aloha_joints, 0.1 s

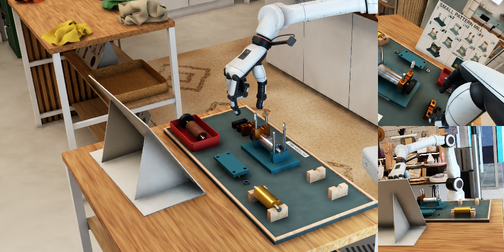R joints 18 -1 102 15 65 -64, 596 -48 111, -3 12 -99, 95 30 1, 37, tips 21 26 177, 21 106 178, 9 62 105, -14 58 92, -30 56 82. Torso joints 334. Camera 970 1722 994, -9 -88 -46, -99 14 -8
[0.320, -0.017, 1.772, 0.255, 1.128, -1.121, 0.27, 0.021, 0.026, 0.177, 0.021, 0.106, 0.178, 0.009, 0.062, 0.105, -0.014, 0.058, 0.092, -0.030, 0.056, 0.082, 0.334]

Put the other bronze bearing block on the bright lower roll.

[0.320, -0.012, 1.827, 0.296, 1.059, -1.141, 0.27, 0.021, 0.026, 0.177, 0.021, 0.106, 0.178, 0.009, 0.062, 0.105, -0.014, 0.057, 0.093, -0.030, 0.056, 0.085, 0.334]
